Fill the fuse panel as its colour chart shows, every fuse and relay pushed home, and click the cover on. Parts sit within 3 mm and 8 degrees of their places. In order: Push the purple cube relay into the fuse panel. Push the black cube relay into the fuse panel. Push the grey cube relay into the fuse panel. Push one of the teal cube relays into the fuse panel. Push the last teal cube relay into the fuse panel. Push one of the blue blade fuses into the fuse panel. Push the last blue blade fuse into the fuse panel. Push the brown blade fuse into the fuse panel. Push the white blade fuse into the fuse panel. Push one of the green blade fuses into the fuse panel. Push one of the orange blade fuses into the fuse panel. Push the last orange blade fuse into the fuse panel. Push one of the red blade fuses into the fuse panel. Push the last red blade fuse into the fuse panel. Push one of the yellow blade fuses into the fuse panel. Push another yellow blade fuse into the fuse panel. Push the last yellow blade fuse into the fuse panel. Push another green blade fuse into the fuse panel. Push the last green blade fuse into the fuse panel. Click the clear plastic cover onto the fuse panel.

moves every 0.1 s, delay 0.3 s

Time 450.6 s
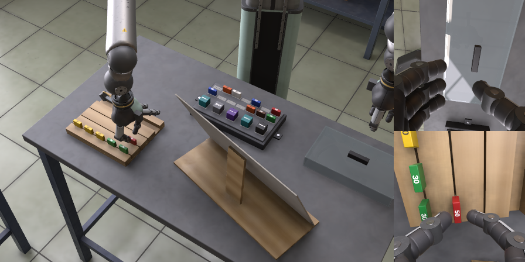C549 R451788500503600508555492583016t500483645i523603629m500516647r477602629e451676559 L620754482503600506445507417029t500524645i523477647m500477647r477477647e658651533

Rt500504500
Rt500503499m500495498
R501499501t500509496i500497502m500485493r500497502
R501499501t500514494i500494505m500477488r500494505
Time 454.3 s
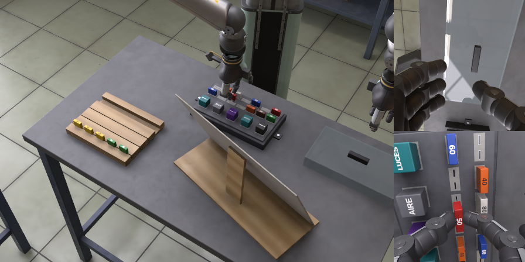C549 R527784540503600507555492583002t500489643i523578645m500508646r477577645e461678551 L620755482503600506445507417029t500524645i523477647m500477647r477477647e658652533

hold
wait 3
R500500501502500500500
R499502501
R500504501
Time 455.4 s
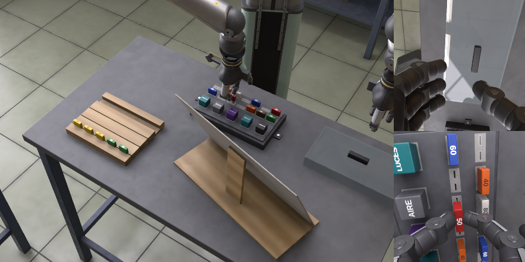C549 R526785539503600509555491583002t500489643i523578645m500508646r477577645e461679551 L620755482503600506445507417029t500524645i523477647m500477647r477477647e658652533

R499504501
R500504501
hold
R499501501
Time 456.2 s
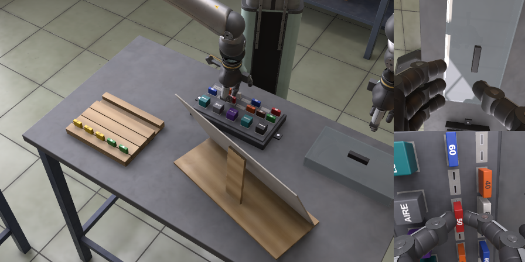C549 R527788540504600509555490583002t500489643i523578645m500509646r477577645e462681551 L620755482503600506445507417029t500524645i523477647m500477647r477477647e658652533

R499507501
R499509501
R499509502
R499509502
R499507501
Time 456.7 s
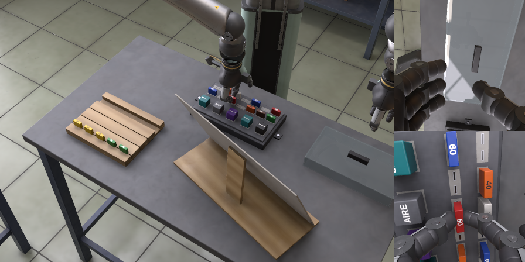C549 R527788539504600509555490583002t500489643i523578645m500509646r477577645e462681551 L620754482503600506445507417029t500524645i523477647m500477647r477477647e658652533

Rt500522488i500500499m500464477
R499505501t500510496i500500499m500482492
R499502501t500499500i500501500m500499500
R500500502i500501500m500500501
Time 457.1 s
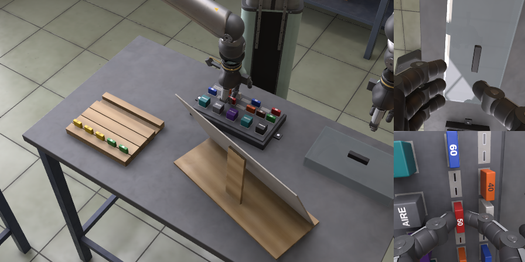C549 R526789540504600509555490583001t500490643i523578645m500509646r477577645e462682551 L620754482503600506445507417029t500524645i523477647m500477647r477477647e658652533

R500499502t500499500m500500499
R500498502m500500499
R500497502t500498500i500502499m500502499r500503499
R500492502t500497500i500503499m500502500
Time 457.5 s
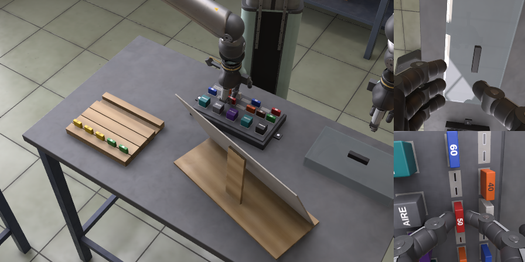C549 R526789539504600509555490583004t500488643i523579645m500510646r477577645e462682551 L620755482503600506445507417029t500524645i523477647m500477647r477477647e658652533

R499486501m500502500
R494482500
R487480498i500508495m500502500r500509495
R476484497t500499501i500511493m500502500r500514492
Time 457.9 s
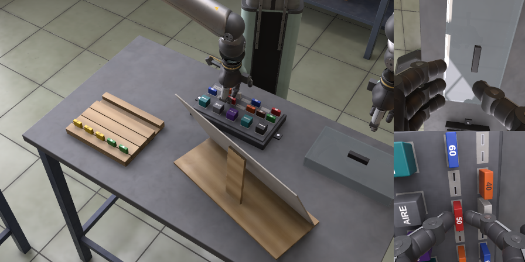C549 R526788540503600509555490583009t500486644i523580644m500512646r477579644e462681551 L620754482503600506445507417029t500524645i523477647m500477647r477477647e658652533

R465489495t500499501i500512493r500514492e476487516
R456494493i500512492r500512492e472488521
R450497491t500499501i500511492r500510492e472492524
R446499491500500500500i500508493e473494526
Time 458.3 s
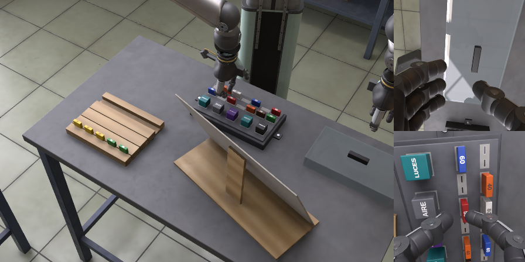C549 R521780538503600509555491583012t500484644i523587641m500514646r477587640e456676554 L620755482503600506445507417029t500524645i523477647m500477647r477477647e658652533

R445500491r500505496e476493525
R445500491i500503497e480492523
R447499491i500502498
R447498491
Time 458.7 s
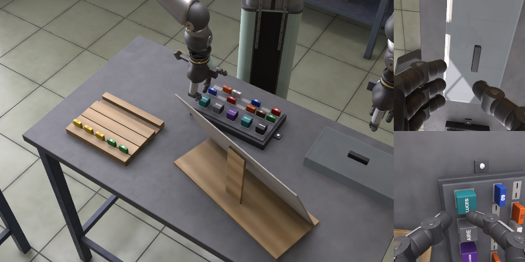C549 R500779534504600509555490583014t500483645i523600632m500515646r477600631e444672565 L620754482503600506445507417029t500524645i523477647m500477647r477477647e658651533

R446499492499500501500
R447499491
R446499491i500505496
R447499491
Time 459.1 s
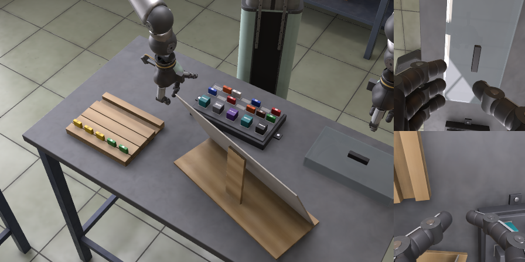C549 R479779531504599509555490583015t500483645i523598633m500515646r477603629e435669575 L620754482503600506445507417029t500524645i523477647m500477647r477477647e658651533

R447499491i500503497
R447499491i500503497e502498496
R447499491499500501500i500503497
R448498491
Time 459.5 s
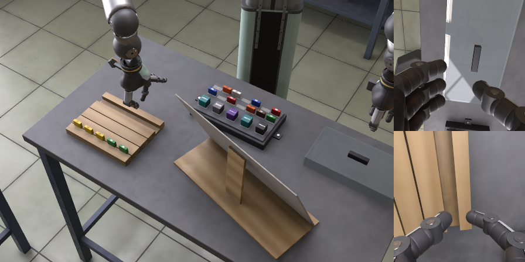C549 R455779526504600509555491583015t500483645i523599633m500515646r477602629e432669581 L620754482503600506445507417029t500524645i523477647m500477647r477477647e658651533

R448498491
R452500491
R456504492i500504496
R467509495
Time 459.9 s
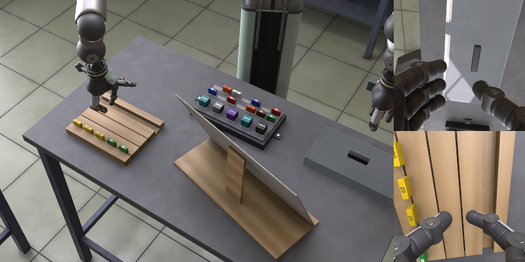C549 R428779521504600508555491583015t500483645i523600632m500515646r477602629e432669580 L620754482504600506445507417029t500524645i523477647m500477647r477477647e658652533

R478513497
R488510499
hold
hold
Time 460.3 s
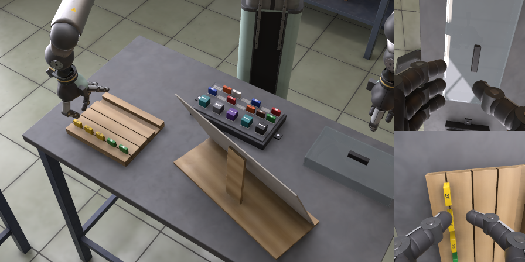C549 R411781517504600508555491583015t500483645i523600631m500515646r477602629e439674571 L620754482504600506445507417029t500524645i523477647m500477647r477477647e658652533

R502498502499500501500
hold
hold
hold
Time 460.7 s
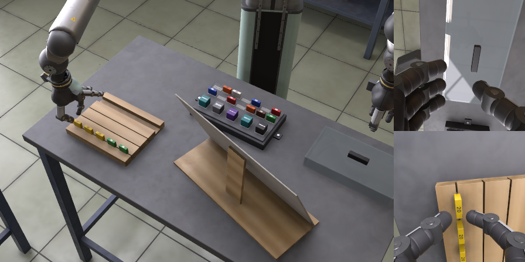C549 R406785517504600508555491583015t500483645i523600631m500515646r477602629e442678568 L620754482504600506445507417029t500524645i523477647m500477647r477477647e658652533

hold
hold
R503498503
hold
